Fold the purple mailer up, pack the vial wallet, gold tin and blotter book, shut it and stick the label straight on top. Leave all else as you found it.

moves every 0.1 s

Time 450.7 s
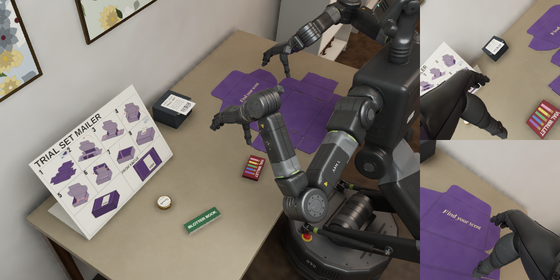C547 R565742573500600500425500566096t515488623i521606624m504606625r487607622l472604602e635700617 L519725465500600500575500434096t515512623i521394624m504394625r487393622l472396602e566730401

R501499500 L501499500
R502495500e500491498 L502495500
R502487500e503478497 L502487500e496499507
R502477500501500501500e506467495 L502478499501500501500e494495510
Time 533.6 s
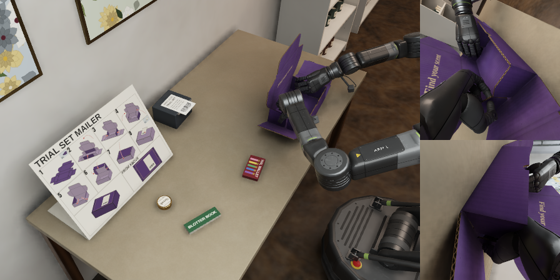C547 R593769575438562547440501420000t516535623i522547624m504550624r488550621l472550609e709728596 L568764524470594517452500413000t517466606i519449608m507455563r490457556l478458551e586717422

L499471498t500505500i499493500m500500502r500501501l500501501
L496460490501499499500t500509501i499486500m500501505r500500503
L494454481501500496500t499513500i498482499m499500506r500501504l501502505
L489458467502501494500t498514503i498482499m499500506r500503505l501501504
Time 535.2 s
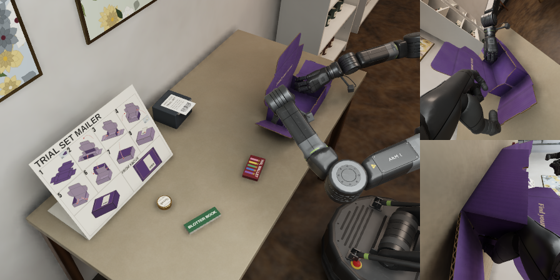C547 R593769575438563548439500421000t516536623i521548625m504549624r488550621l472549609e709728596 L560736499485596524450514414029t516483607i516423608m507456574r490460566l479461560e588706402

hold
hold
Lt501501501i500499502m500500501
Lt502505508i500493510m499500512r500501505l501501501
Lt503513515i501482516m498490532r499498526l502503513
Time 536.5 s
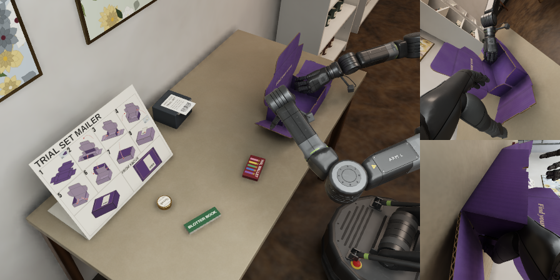C547 R593769575438562548439500421000t515535623i522547624m504549624r487550621l472549609e709728596 L560736499485596524450514414096t515512623i521394624m504394625r487394622l472397603e588706402

L496501496501501499500t500491501i500509501m500504500r500503500l500503502
L482507482504504496500t500485501i500514501m500510500r500509500l500508504
L470515469507506493500t500485501i500515501m500512500r500511500l500509504
L466525465509506491500t500487500i500513500m500512500r500511500l500508504
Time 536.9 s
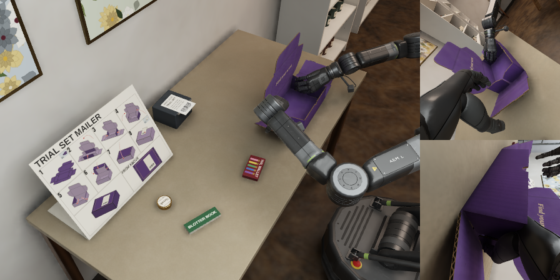C547 R593769575438562548439500421000t515535623i522547624m504549624r487550621l472549609e709728596 L553740492492595530447522418078t515498624i521408625m504403625r487402622l472403606e589709401

L471535471510506491500t500487500i500513500m500512500r500511500l501506503
L485543486509504493500t500487500i500512500m500512500r500511500l501510502e501520513
L498542500508503495500t500494500i500505500m500512500r500511500l501513501e502519513
L507525511t500497500i500504500m500505500r500510500l500510500
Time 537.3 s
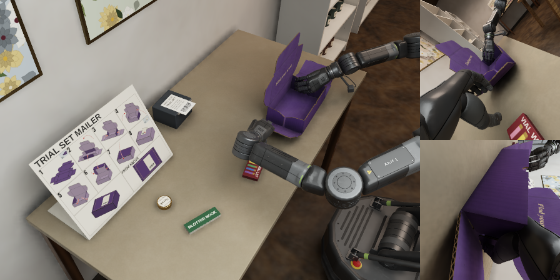C547 R593769575438562548439500421000t515535623i522547624m504549624r487549621l472549609e709728596 L546756485505590544445539426050t515485624i521422625m504418625r487416622l473416611e590717406

L511507516503501499500t500498500m500505500r500505500
L512492518504501498500m501500500r500504500
L512484519505501497500t500489499i500506500m500503500
L514481522505501496500t501481497i500511499m500505499
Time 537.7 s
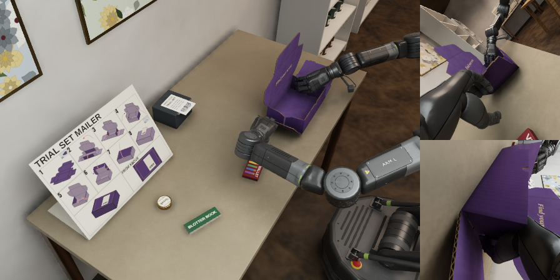C547 R593769575438562548439500421000t515535623i522547624m504549624r487549621l472549609e709728596 L550756493508587549446546430043t515481624i521425625m504422625r487423622l473421609e590719408

L517481526505501496500t500502500i500499500m500502500
L519483528506501497500
L519486530506501497500m500498501e499504509
L520489531506502496500e499505513
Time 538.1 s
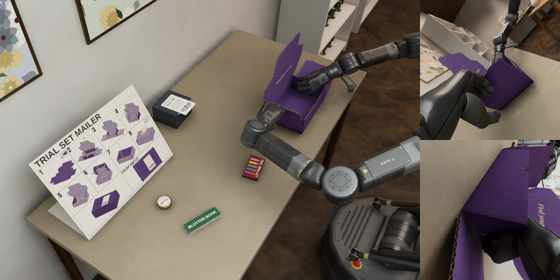C547 R593769575438562548439500421000t515535623i522547624m504549624r487549621l472549609e709728596 L557749505514582556447554435042t515482624i521424625m504425625r487423622l473421609e590721412

L520493531506502496500t500501500m500498500e500508515
L521500532506501497500m500498500e502512516
L521507530505501497500e504513516
L521514522
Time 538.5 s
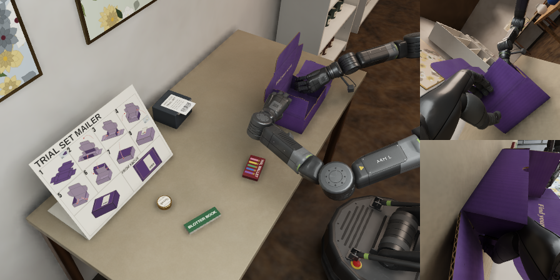C547 R593769575438562548439500421000t515535623i522547624m504549624r487549621l472549609e709728596 L566748519519576562449562441043t515483624i521426625m504423625r487423622l473421609e591726418

L519518515500500501500
Rt500523491i497483491m501495497r501497499l500498499 L517516511497499505500i501497501
L513510509494498508500i501497501m500501500
L508506507490497509500
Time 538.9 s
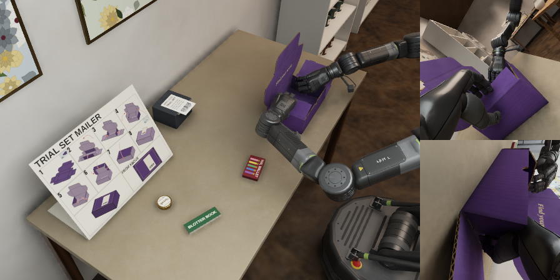C547 R593769575438562548439500421000t515535623i521547624m504549623r488549621l472548609e709728596 L572754524514579560446557438045t515483624i521423625m504423625r487423622l473421609e592728419

L505504506486496510500i501499500
L503504506484496510500
L503506505485496510500
L502509505486496510500e491481506
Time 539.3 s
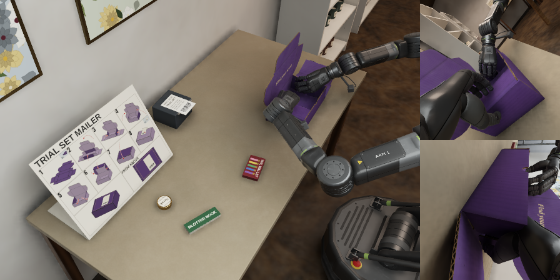C547 R593769575438562548439500421000t515535623i521547624m505549623r488549621l472548609e709728596 L573757526500591542444534425046t515484624i521422625m504424625r487423622l473421609e588721420

L502511503487496509500i500502500
L501512502488496507500t500498500i500501500r500503500l500503500
L501513502490497506500t500493500i500503500m500502500r500505500l500505500
L500513501493498505500t500492500i500503500
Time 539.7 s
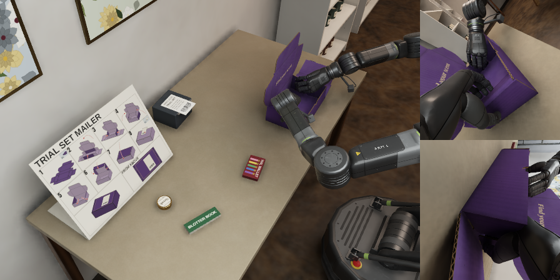C547 R593769575438562548439500421000t515535623i521547624m505549623r488549621l472548609e709728596 L572762526488596525446515417045t515483624i521422625m504424625r487426622l473424609e586715423

Rt501524490l502499499 L501511501496499503500t500494500l500503500
Lt501497500r500502500l500502500
L501503500t501498500
Lt501499500i499500500
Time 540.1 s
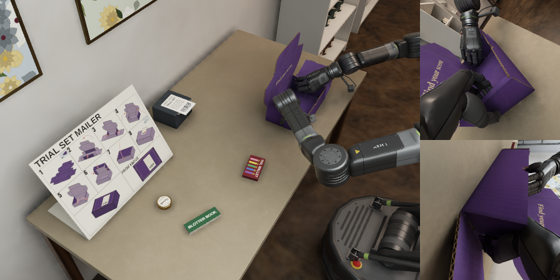C547 R593769575438562548439500421000t515535623i521547624m505549623r488549621l473549609e709728596 L572765526485596521446510416042t515481625i521424625m504426625r487429622l473427609e586715424

L501501500
Lt501498499i500501500
L501505500498499501500t501489498i500505499m500502499
L501510500496499503500t501485497i500507499m500503499
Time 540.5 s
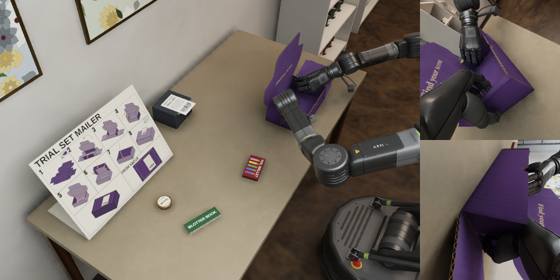C547 R593769575438562548439500421000t515535623i521547624m505549623r488549622l473549609e709728596 L572766526484597520447509416040t515480624i521424625m504426625r487429622l473427609e586715424

L501510500495499503500t501484497i500508499m500505499r500501500l500502500
L501507500495499502500t502484497i500507500r500502500
L501505500496499502500t503484497i500506500m500504500l500503500
L502503500t503483496i500506499m500504499r500503500l500503500
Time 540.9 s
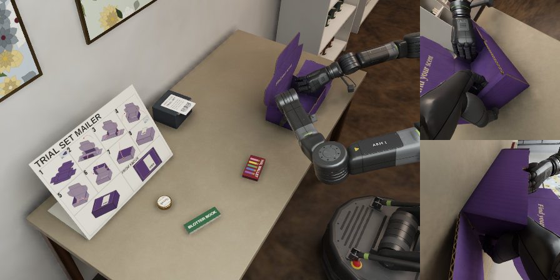C547 R593769575438562548439500421000t515535623i521547624m505549623r488549621l473549609e709728596 L571768525480597513448501414027t514473623i521432625m504431624r487431622l472429609e585714426

L502502500t503483496i500506499m500504500r500503500l500503500
Ri498482491r501497499l500500501 L501501500501501499500t503484496i500508498m500504499r500504500l500503500
L501500499504501497500t503484496m500504500l500503500
L501499498507502495500t502484495i500508498m500504499r500503500l500503500
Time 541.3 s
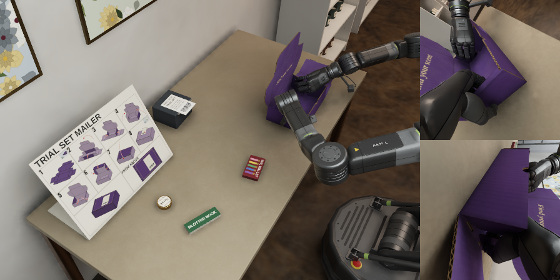C547 R593769575438562548439500421000t515536623i520548625m505549623r488548621l473549609e709728596 L571769524481597515448502415015t515466622i521437624m504436623r487435622l472433609e585715425

L501498498509503494500t502484495i500508498m500504500r500503500l500503500
L500498498509503494500t503484495i500509498m500504500r500503500l500503500
L500498499509502495500t503485495i499508498m500504500r500503500l500503500
L501497499508502495500t503484494i499509497m500505499r500503500l500503500
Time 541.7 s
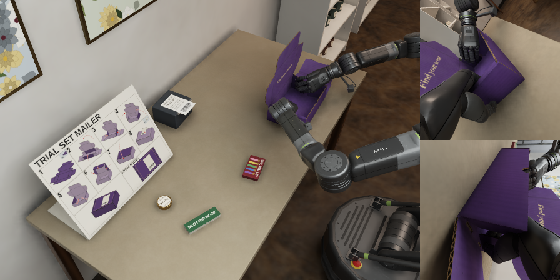C547 R593769575438562548439500421000t515536623i520548625m505548623r488548621l473548610e709728596 L571769524489596527446516418005t515460621i521441624m504440624r487439622l472437609e587719421

L501498499t502482493i499511496m500506498r500503500l500503500
L500498500t503481492i500513495m500507497r500503499l500503500
L501498501496499503500t503480491m500507497r501506498e496491503
L502499503490497507500i500513495m501508497l501503499
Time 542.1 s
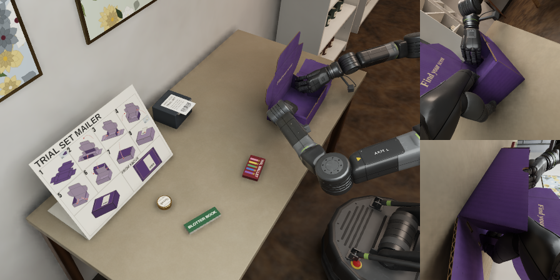C547 R593769575438562548439500421000t515536623i520548625m505548623r488548621l473548610e709728596 L571769523489596528445518418004t515460622i521441624m504441624r487441622l472439609e587719421

L502500503487496509500
L502501503486496508500
L501502502491497505500
L500502500
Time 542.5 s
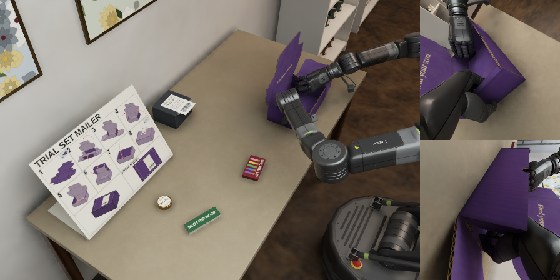C547 R593769575438562548439500421000t515536623i520548625m505548623r488548621l473548610e709728596 L571769524478597510449497414004t516461622i521443623m505442624r488443621l473441609e585713426

Lt502478490i499510496r500502499
hold
Rt502523491i499481490m500497498r500498499l500499499 Lt502481492i499509497m500505498
L499502499500499504500t501492497i500504499m500502499r500501500
